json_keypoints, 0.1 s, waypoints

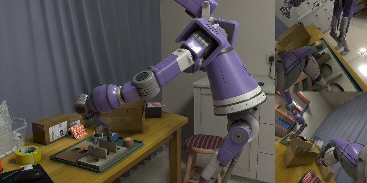R 468 -205 221, 25 52 -82, 36 74 57, 0, tips 15 40 125, 24 51 126, 7 51 126, -10 40 66. L 419 437 74, -7 14 -99, 11 99 13, 96, tips 15 12 123, 23 -106 124, 6 -106 125, -10 -41 66. Base. Camera -400 1697 682, 43 -87 -24, -90 -44 -3
{"right": {"points": [437.3, -266.8, 319.6, 464.2, -212.3, 215.7, 471.3, -197.6, 227.2], "thumb": [15.1, 40.2, 124.8], "index": [24.0, 50.5, 125.8], "middle": [6.6, 51.1, 125.8], "ring": [-10.0, 40.3, 65.9]}, "left": {"points": [427.6, 420.1, 192.9, 425.2, 494.0, 82.1, 412.5, 379.8, 66.8], "thumb": [15.1, 12.3, 123.0], "index": [23.2, -105.6, 124.3], "middle": [6.0, -106.2, 125.3], "ring": [-9.7, -40.6, 65.9]}, "base": [0.0, 0.0, 0.000]}

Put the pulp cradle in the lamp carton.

{"right": {"points": [437.8, -267.1, 319.8, 464.0, -212.7, 215.5, 471.4, -197.4, 227.4], "thumb": [17.1, 61.2, 115.8], "index": [21.0, 40.5, 120.8], "middle": [5.6, 41.1, 119.8], "ring": [-10.0, 40.4, 62.9]}, "left": {"points": [427.4, 419.8, 179.9, 425.0, 490.8, 68.8, 412.8, 383.0, 54.1], "thumb": [15.1, 4.3, 124.0], "index": [23.2, -94.6, 125.3], "middle": [6.0, -98.2, 125.3], "ring": [-9.6, -40.6, 65.9]}, "base": [-0.3, 0.3, 0.000]}
